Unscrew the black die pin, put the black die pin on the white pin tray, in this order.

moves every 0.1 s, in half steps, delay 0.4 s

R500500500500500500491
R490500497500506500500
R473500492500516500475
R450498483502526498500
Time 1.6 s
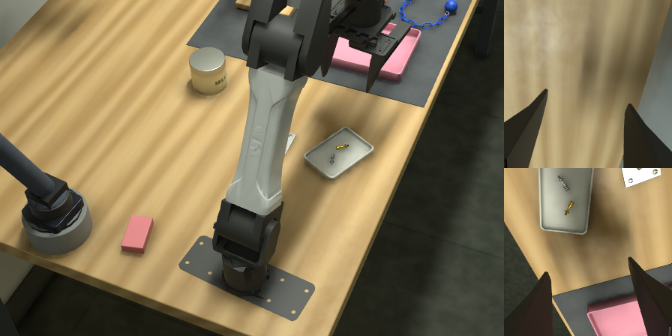C549 R522738494498600498413499550075 L393739568499600497414501550075

R428494478503532496483
R416496477505536497500
R415504474505538497490
R421518473503540496500
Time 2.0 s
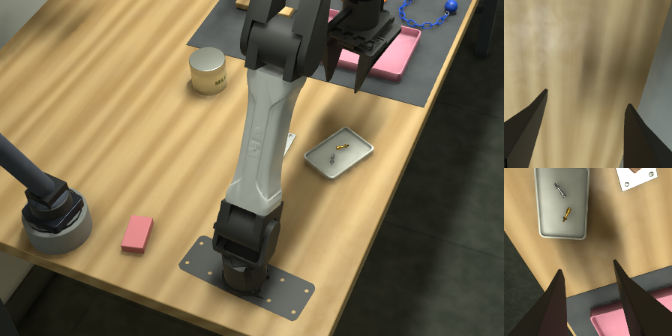C549 R517739493497600497419500558048 L393739568499600497414501550075

R431528474503540496500
R446532481503536496500
R462526485502530498500
R477516491502520498500
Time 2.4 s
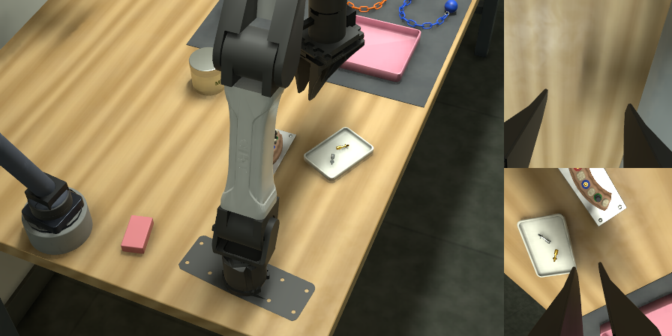C549 R503739489499600499433500574021 L393739568499600497414501550075

R489508494
hold
hold
R498500498500502498500
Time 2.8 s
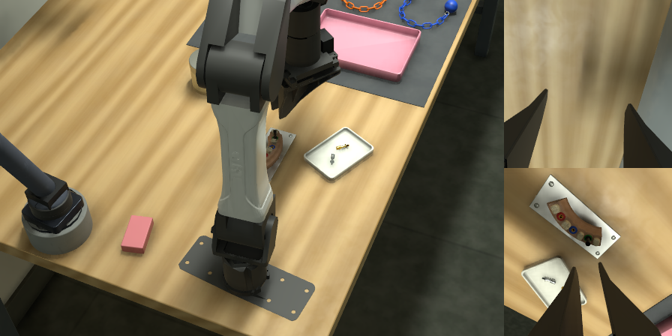C549 R493745485500600500453500588021 L393739568499600497414501550075

R498508500500506498500
R496518499500510500500
R496530497500516500500
R496540497500518502500
R494540497500520502500
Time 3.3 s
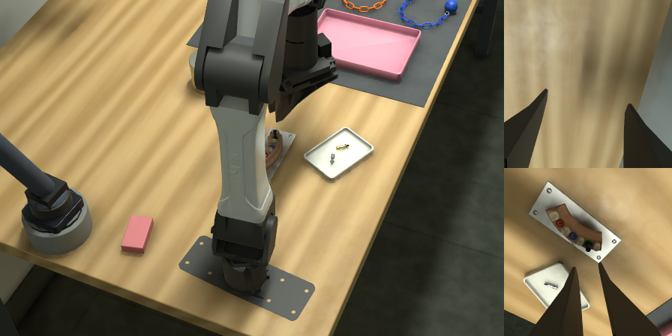C549 R493746485500600500454500589021 L393739568499600497414501550075

R496536497498520502500
R499530496498520502500
R499522496497516504500
R499516496
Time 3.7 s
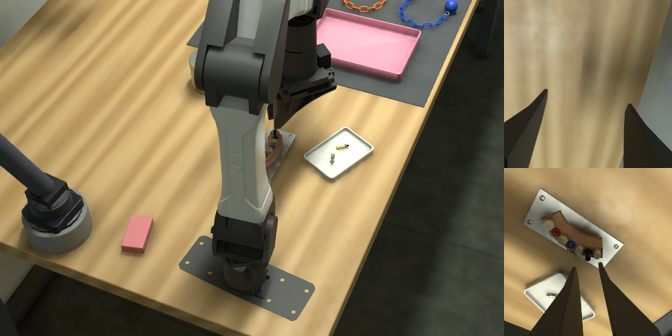C549 R492751485500600500462500592021 L393739568499600497414501550075

R498510498498506502500
hold
hold
R498506498498502502485
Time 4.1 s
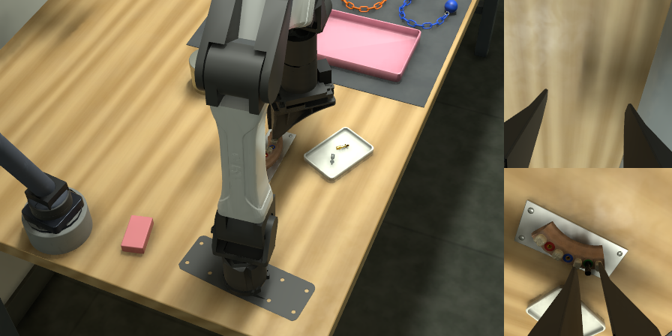C549 R492756485499600500473500596021 L393739568499600497414501550075

hold
hold
R500506498500500502497
hold
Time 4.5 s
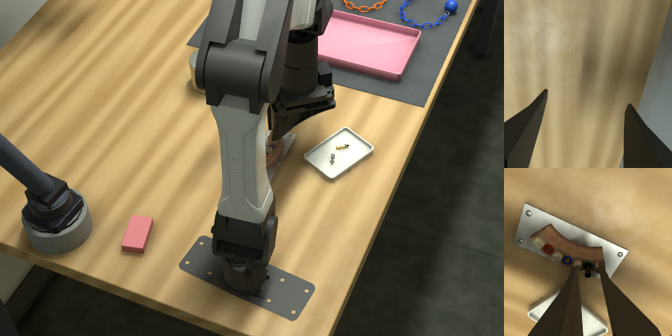C549 R492756485499600500474500597019 L393739568499600497414501550075

hold
R498506498498498500506
R498504498500478500500
R502504498502452498500
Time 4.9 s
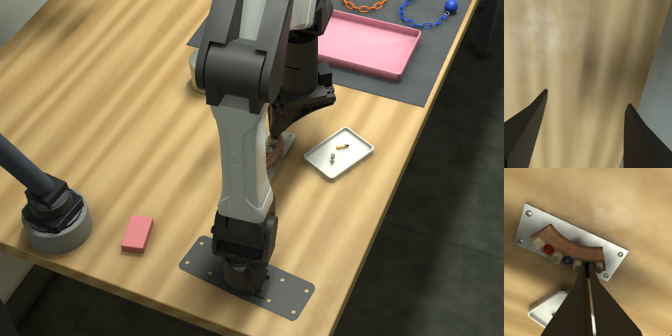C549 R492756485499600500474500597005 L393739568499600497414501550075

R502502500500418498500
R502500500500394498500
R502498500500378498500
R502496502500378498500
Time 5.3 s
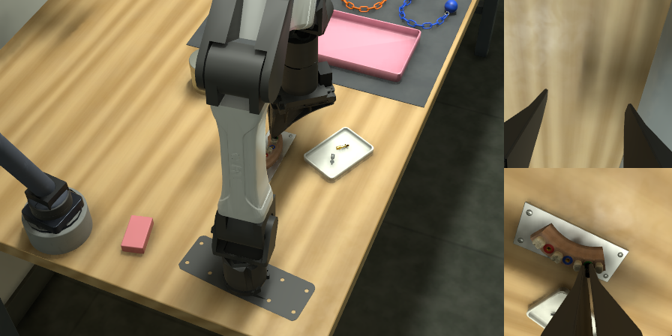C549 R492756485498600500470499595005 L393739568499600497414501550075

R501494504500376498500
R501494504500380498500
R501492504500380498500
R499490506500378498500
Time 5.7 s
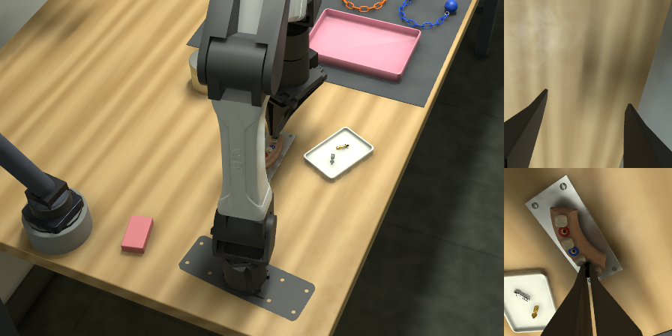C549 R492756485499600501419498558005 L393739567499600497414501550075

R499490506502378498500
R499490504504378501500
R497490504506376501500
R497490504506380499500
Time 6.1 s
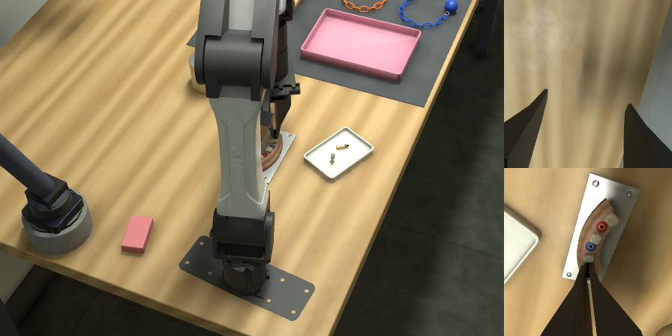C549 R492756485499600499405498470005 L393739568499600497414501550075

R498490502506378499500
R498490502504382499500
R498490502504402501500
R498490502504426501500
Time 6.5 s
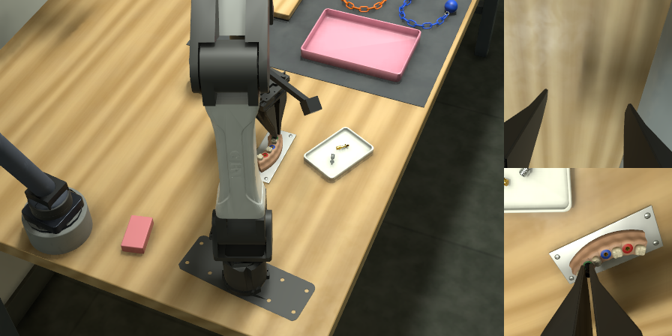C549 R492756485498600499448498414005 L393739568499600497414501550075

R498490502504456501500
hold
hold
R498490500502506500516
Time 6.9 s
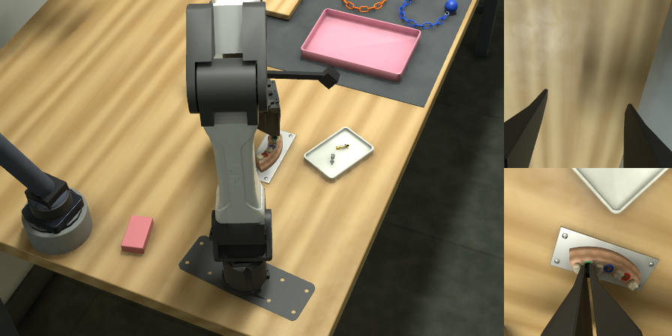C549 R492756485500600500522500402005 L393739568499600497414501550075

R498492500502516500500
R500492502502542502500
R497492504502566502500
R497494504500592502500
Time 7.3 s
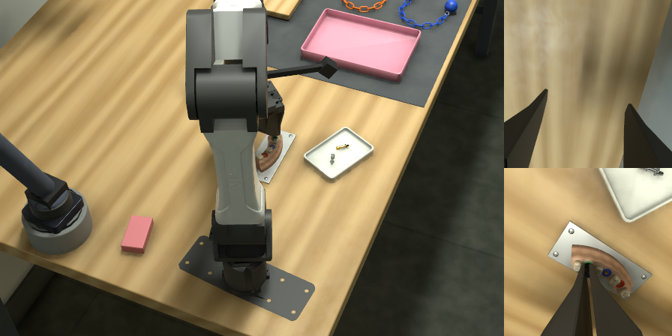C549 R492756486499600499540500408007 L393739568499600497414501550075

R498500500498610502500
R498502500498620502500
R496500501498622500500
R497500504498622500500
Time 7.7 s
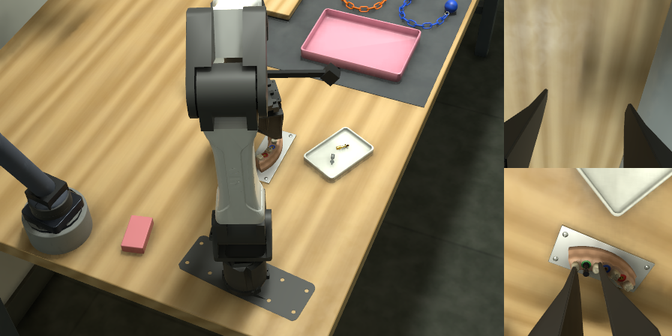C549 R492755485498600500516501401021 L393739568499600497414501550075

R499500504498622500500
R502500502498622500500
R502498502498620500500
R502500502500620500500
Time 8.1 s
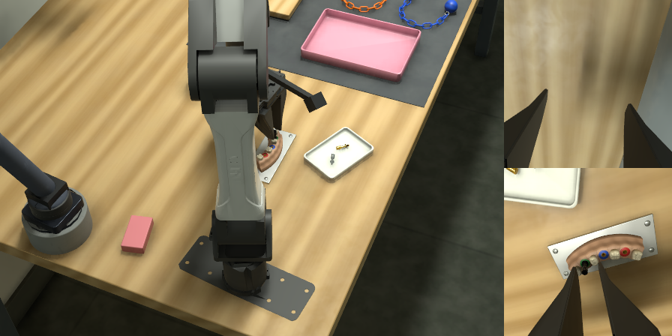C549 R492755485499600500442499418021 L393739568499600497414501550075

R501500504500620500500
R502500502498622502500
R502500502498622502500
R502502500498622500500
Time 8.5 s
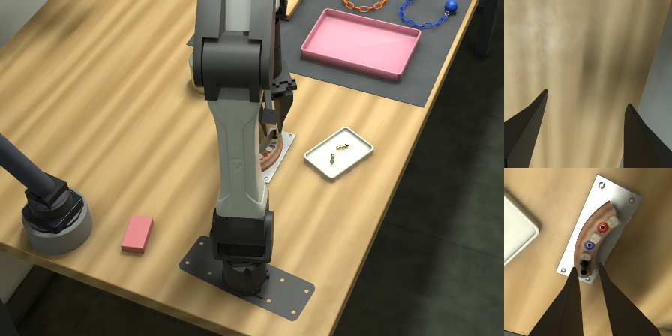C549 R491755485499600500400499497021 L393739568499600497414501550075

R500502498498622500500
R500498498500622500500
R502498500502622498500
R502500500500622498500
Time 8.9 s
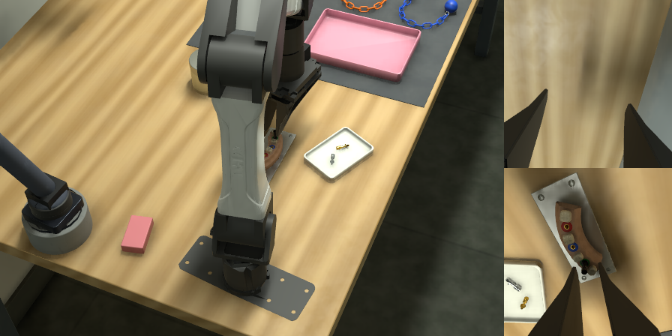C549 R492755486499600500423499564021 L393739568499600497414501550075

R502502500500620500500
R502500498500606500500
R502500498500588500500
R502500498500556500500
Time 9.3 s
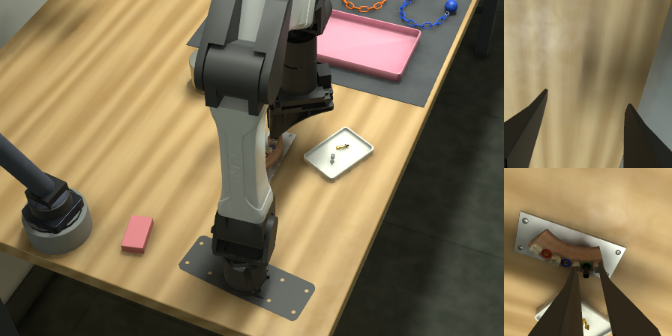C549 R491755485499600500495500600021 L393739568499600497414501550075

hold
hold
hold
R498498498502500500485
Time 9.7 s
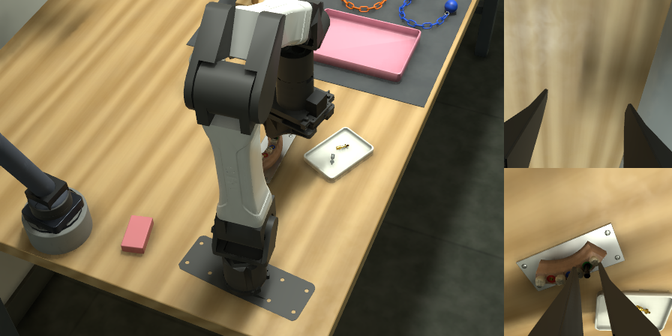C549 R491755486499600500562500578021 L393739568499600497414501550075

hold
hold
hold
R500498502502482498500
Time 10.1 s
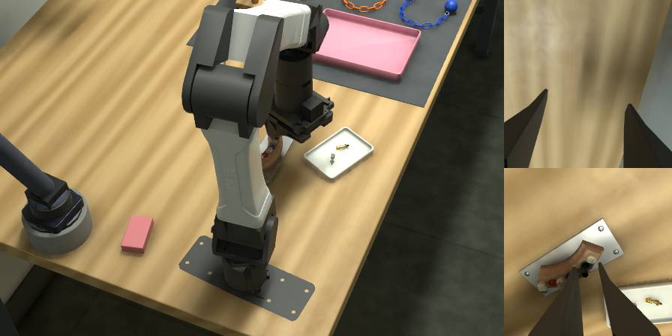C549 R492756486499600500570501572021 L393739568499600497414501550075

R500498502502448498497
R500498502502414498500
R500496502500394500500
R500496502500384502506
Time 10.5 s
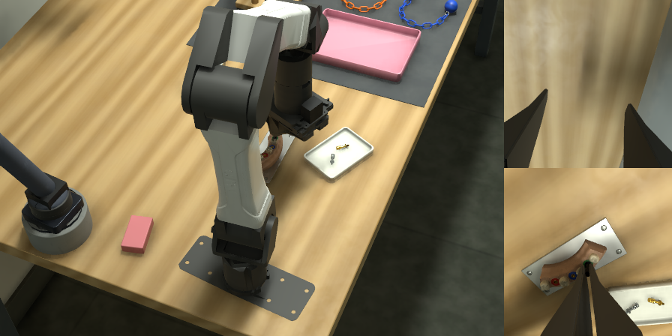C549 R492756485498600500570501572005 L393739568499600497414501550075

R502494502502382502500
R502492502502378500500
R502492502502376500500
R501492504502378500500
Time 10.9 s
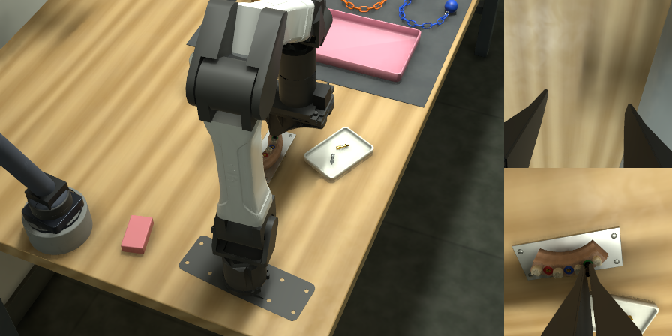C549 R492756485500600500517500598005 L393739568499600497414501550075

R503492505502380500500
R503492505502380498500
R503492505502380498500
R503490505502378498500
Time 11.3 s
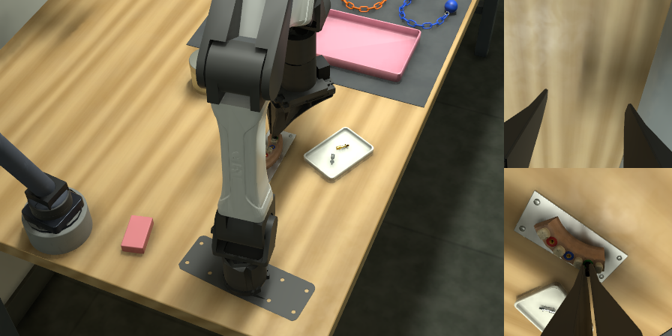C549 R492756485499600500440499580005 L393739568499600497414501550075

R503490505502378500500
R504492503502376500500
R504492503504378499500
R504492501506378499500
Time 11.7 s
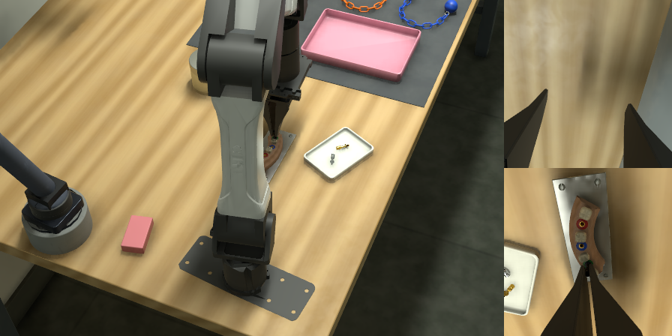C549 R492756485499600500402499521005 L393739568499600497414501550075

R504492501504378499500
R504492501504378499500
R504492501506376499500
R504492501506384497500
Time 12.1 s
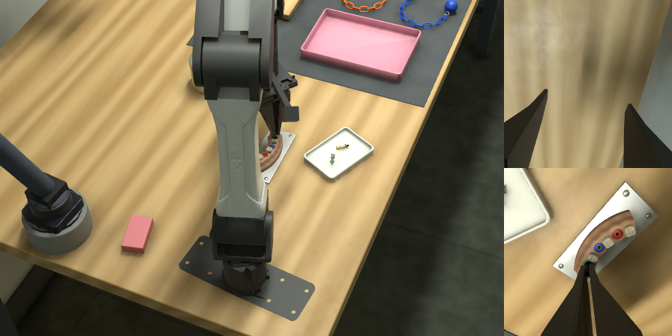C549 R492756485497600499419497442005 L393739568499600497414501550075

R504492501506394497500
R506492501505422497500
R504492501503460496500
R504492501502486498500
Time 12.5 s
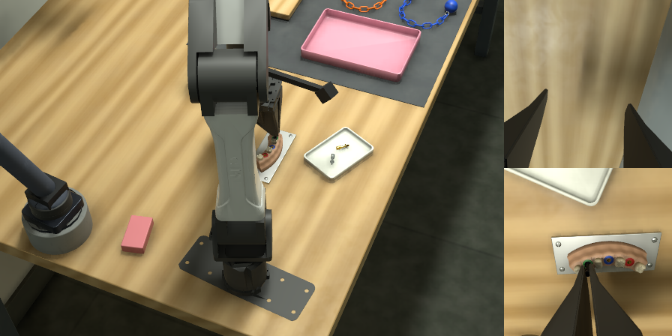C549 R492756485496600499487499401005 L393739568499600497414501550075

hold
hold
R504492501502506498516
R504494501502516498500
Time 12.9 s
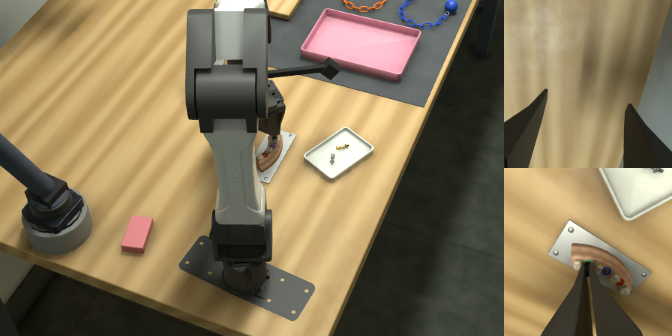C549 R492756485497600499541500409005 L393739568499600497414501550075

R506494501503540496500
R506494503501564496500
R501494504500592498500
R499498504498608498500
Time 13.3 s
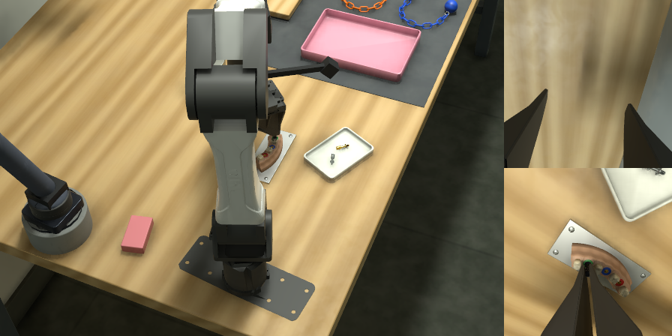C549 R492756485496600499541500409007 L393739568499600497414501550075

R500498502498618498500
R497500504498620498500
R497500504498620500500
R502500502498622500500
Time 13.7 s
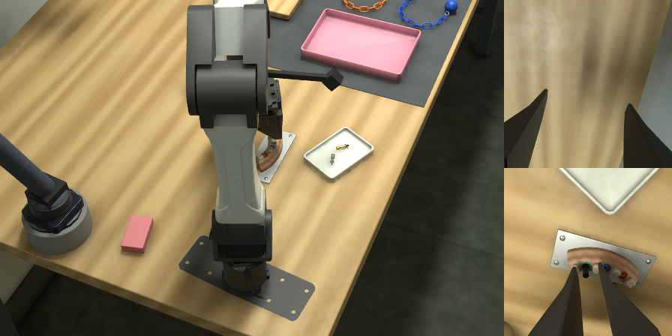C549 R493755485497600500492500400021 L393739568499600497414501550075

R502498500498622500500
R500498500498620500500
R502500502498620500500
R502500502498622500500
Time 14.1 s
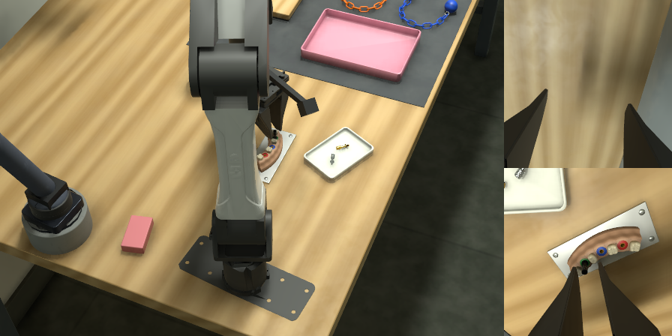C549 R492755485498600500422499438021 L393739568499600497414501550075

R502500502498620500500
R500500502498622500500
R500502500498622500500
R501502496498622500500
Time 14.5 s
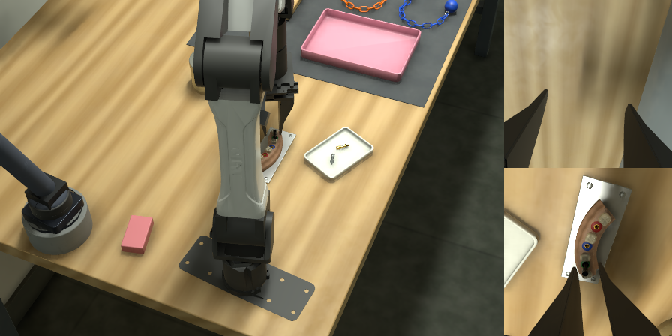C549 R492755484498600501400498505021 L393739568499600497414501550075

R502500498498622500500
R502500498500624498500
R502500500500620498500
R502500500500618498500
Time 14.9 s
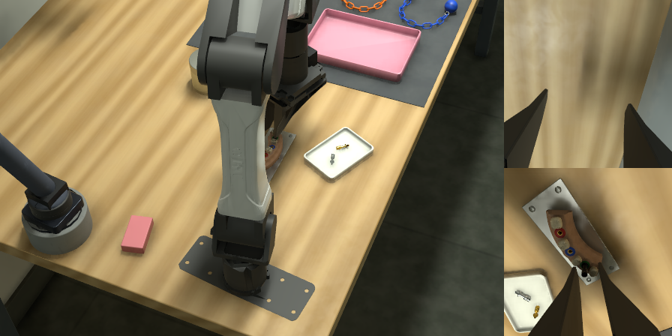C549 R491755485498600500436499576021 L393739568499600497414501550075

R504500501498604500500
R504500499500584500485
R503500496500558498500
hold
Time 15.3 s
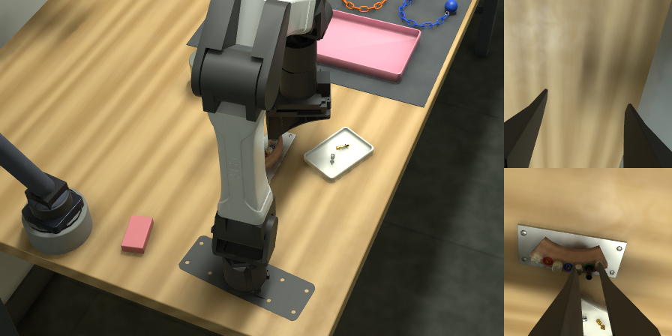C549 R491755485499600500512500599021 L393739568499600497414501550075

R500500498500480500500
R500498498500436500500
R500498498500402500497
R500496498500386500500
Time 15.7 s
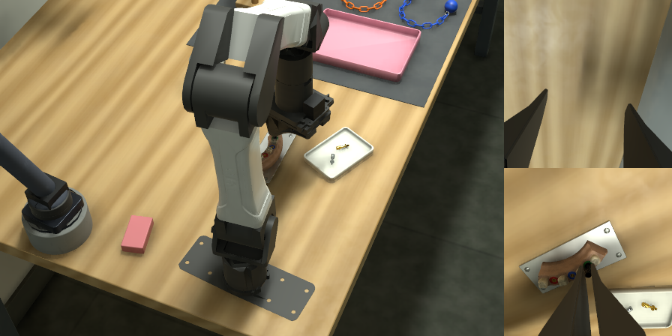C549 R491755485499600500565500576005 L393739568499600497414501550075

R502496500500382500500
R504494501500380500506
R504492503500378500500
R504492503502378500500
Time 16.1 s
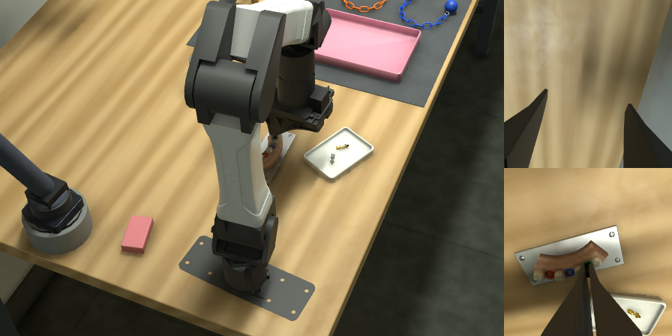C549 R491755485500600501536499593005 L393739568499600497414501550075

R505490505502378500500
R505492505502380498500
R505492505502378498500
R505490505504378499500
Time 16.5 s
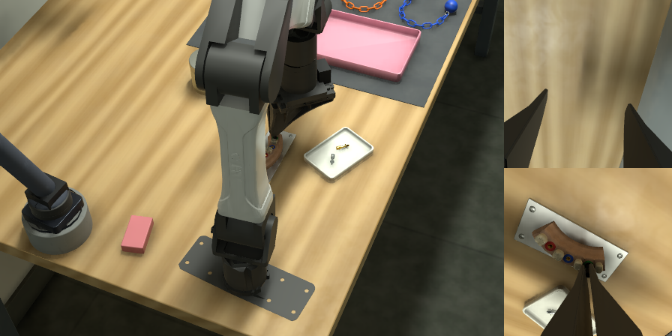C549 R491755485499600500457499590005 L393739568499600497414501550075

R503490505504378499500
R503492505502376498500
R504492503504378499500
R504490503504378499500
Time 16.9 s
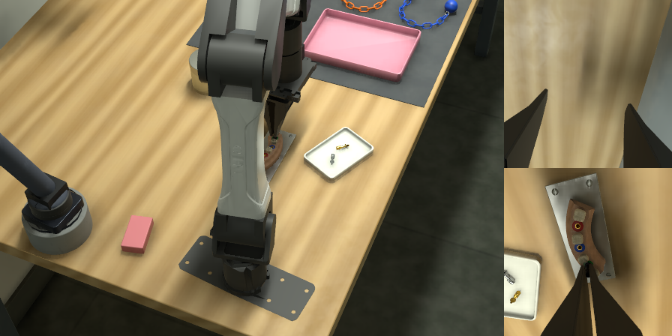C549 R492756485498600500405498531005 L393739568499600497414501550075

R504492501506378499500
R504492503506378499500
R504490501506378499500
R504490501504382499500
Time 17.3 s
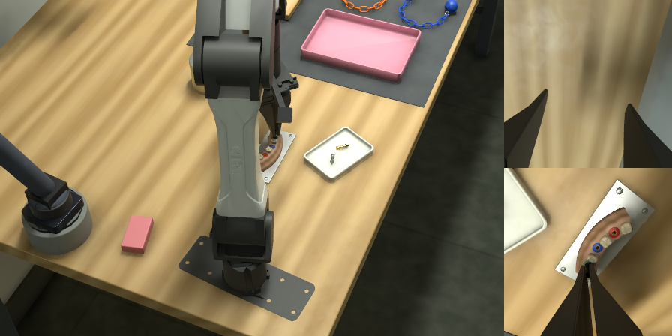C549 R492756485498600499413497451005 L393739568499600497414501550075

R504490501504390499500
R504490501505404497500
R502490500505438497500
hold
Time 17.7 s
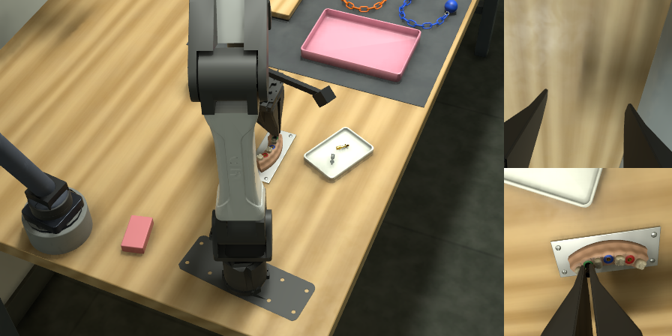C549 R492756485497600500477499403005 L393739568499600497414501550075

hold
hold
R504492499502506500516
R504492499502516500500
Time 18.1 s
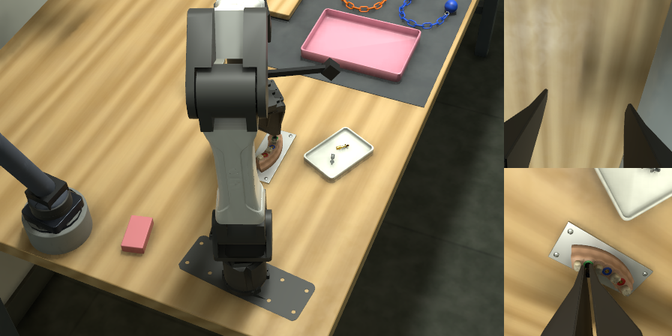C549 R492756486497600499539500408005 L393739568499600497414501550075

R502492498502540498500
R502492500500564498500
R502494502500590498500
R500498502498608500500
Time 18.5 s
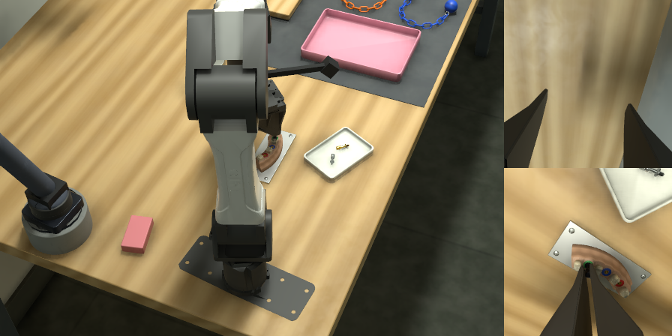C549 R492756485497600499539500408021 L393739568499600497414501550075

R498500502496616499500
R497500504496620499500
R500500502498620498500
R502500500498620498500
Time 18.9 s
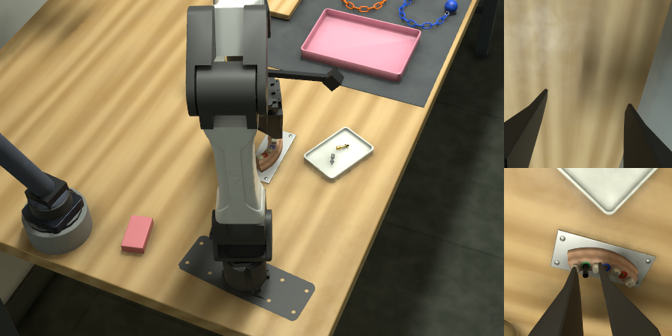C549 R493755485498600501492500400021 L393739568499600497414501550075

R502500500498622498500
R502500502498624500500
R502500502498622500500
R501500504498620500500
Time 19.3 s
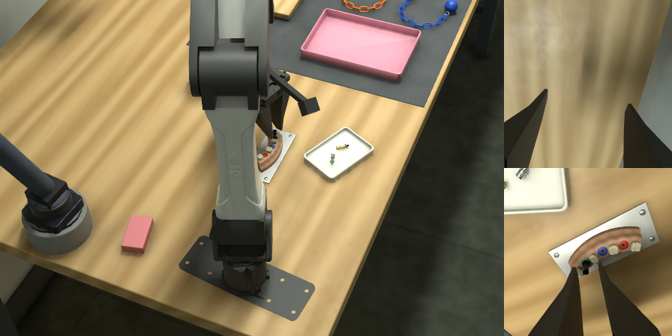C549 R492755485498600500429499429021 L393739568499600497414501550075

R499500504498620500500
R500500502498622500500
R500500498498622500500
R501500496498622500500
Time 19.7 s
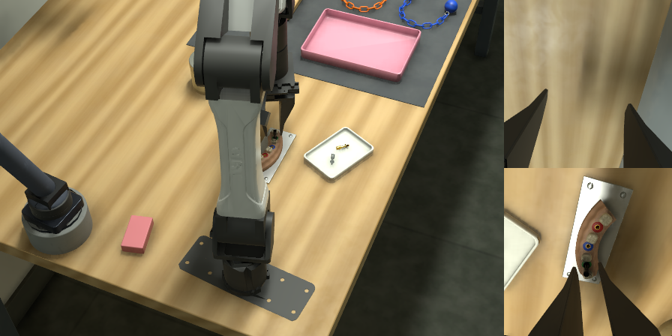C549 R492755484499600501401499514021 L393739568499600497414501550075

R502500498500624500500
R502500500500620498500
R502500498500620498500
R500500500500616500500
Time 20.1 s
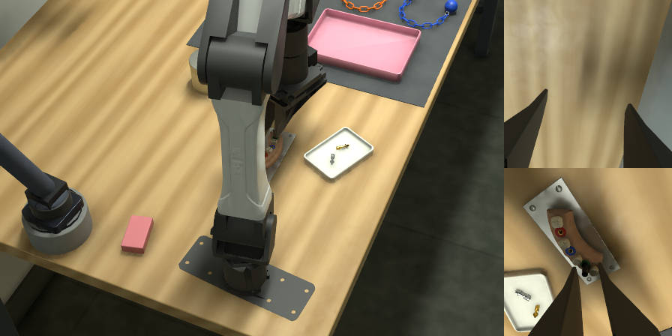C549 R491755485499600500444499583021 L393739568499600497414501550075

R502502498500606500500
R502502498500586500485
R502502498500556500500
R502500500500526498500
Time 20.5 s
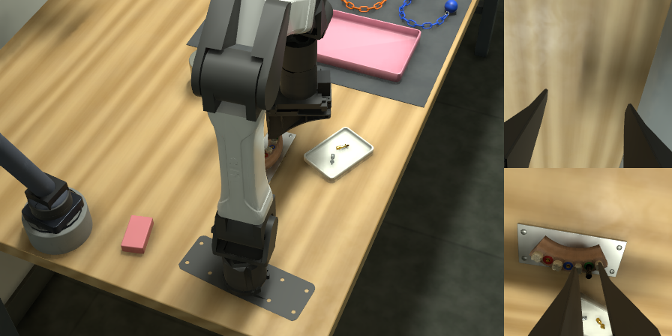C549 R491755485499600500512500599021 L393739568499600497414501550075

R500498498500480498500
R500498498500436498500
R500496498500402500497
R500496500500386502500
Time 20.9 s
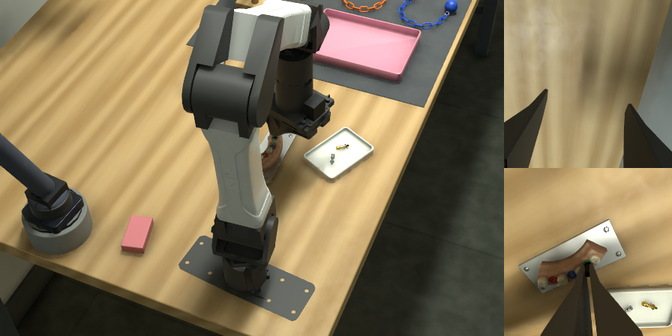C549 R491756485499600500567501575005 L393739568499600497414501550075

R500494500500382502500
R502492500500380500505
R504492503502380500500
R504490503502376500500
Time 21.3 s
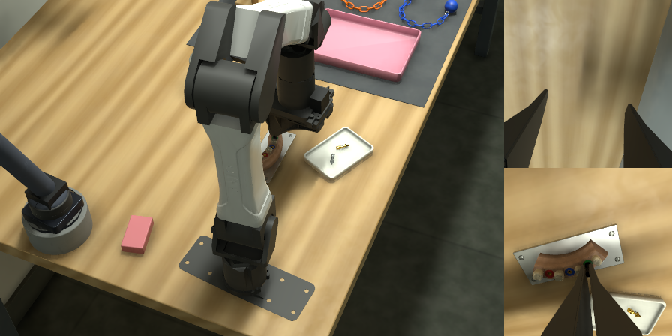C549 R492756485500600500536499593005 L393739568499600497414501550075

R504490503502378500500
R504490503502378498500
R503490505502378498500
R503490505500380498500
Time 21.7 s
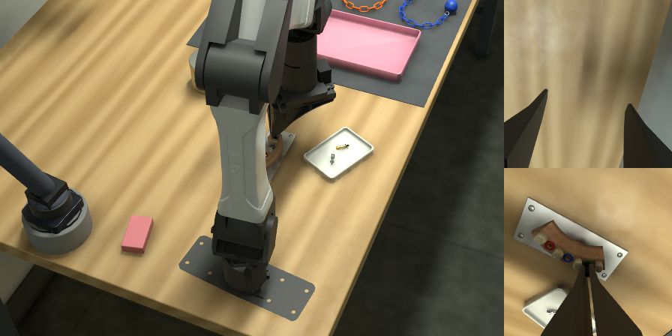C549 R492756485499600501448499586005 L393739568499600497414501550075

R503490505500378498500
R504490503502378498500
R504490503502378498500
R504490501504378499500
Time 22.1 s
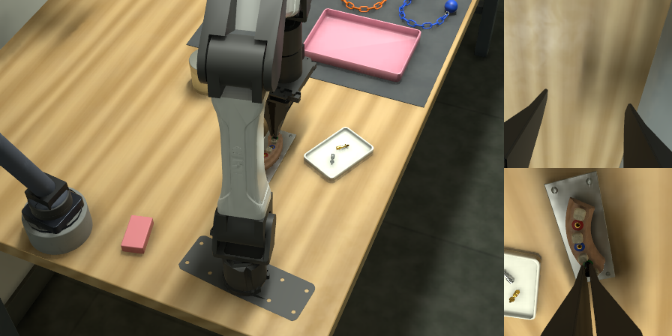C549 R492756485498600501405498531005 L393739568499600497414501550075

R504490501504378499500
R504490501506380499500
R506490501506378499500
R506490501506378499500
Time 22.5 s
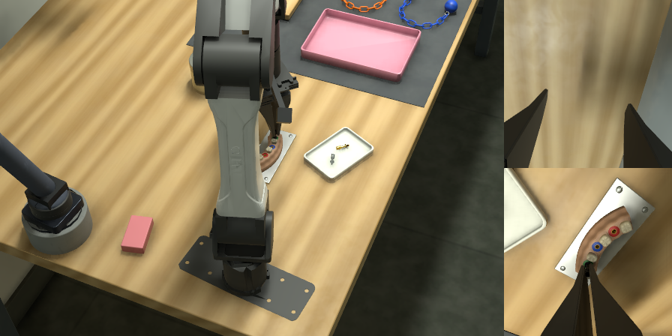C549 R492756485498600499413498451005 L393739568499600497414501550075

R506490501505390497500
R504490501505404497500
R504490501505442497500
R504490501505474497500
